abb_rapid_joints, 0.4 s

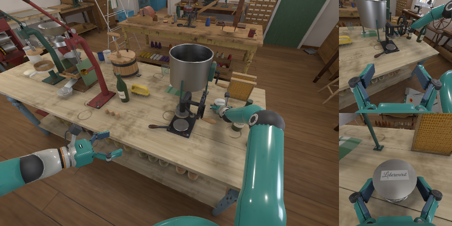R joints 36 52 76 4 -19 158, 666 -597 36, 75 -42 -51, -48 -87 0, 96. L joints 4 20 121 72 50 50, 479 46 243, 27 -89 -36, -94 -32 8, 96. Torso joints 499. Camera 136 -30 697, 65 -26 -72, -37 -93 0
T_ROB_R: MoveAbsJ [35.9,52.4,76.0,3.6,-18.5,158.2], vmax, fine, tool0;
T_ROB_R: g_MoveTo 96.0;
T_ROB_L: MoveAbsJ [3.5,20.0,120.6,72.2,49.9,49.6], vmax, fine, tool0;
T_ROB_L: g_MoveTo 96.0;
Set_torso [499.1];

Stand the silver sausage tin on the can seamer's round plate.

T_ROB_R: MoveAbsJ [35.9,52.3,76.1,3.7,-18.5,158.2], vmax, fine, tool0;
T_ROB_R: g_MoveTo 66.0;
